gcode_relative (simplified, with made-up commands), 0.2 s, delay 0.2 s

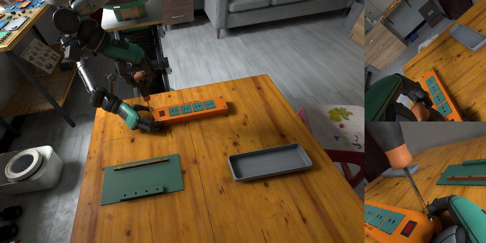R 467 48 704, -20 81 -55, 97 24 0, 68, tips 15 6 124, 23 91 125, 7 89 125, -10 43 56, -22 42 51. L 498 44 897, -4 4 -100, 0 -100 -4, 24, tips 14 -27 124, 23 -65 125, 6 -67 126, -10 -43 56, -21 -38 54. Base. Camera 961 143 1237, -64 0 -77, 13 99 -10

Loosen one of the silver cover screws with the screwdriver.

T1 G91 G1 X0.0 Y0.0 Z0.0 A0.0 B0.0 C0.0 S53.5
T2 G91 G1 X0.0 Y-0.2 Z6.4 A-0.1 B0.0 C-1.5 S9.4
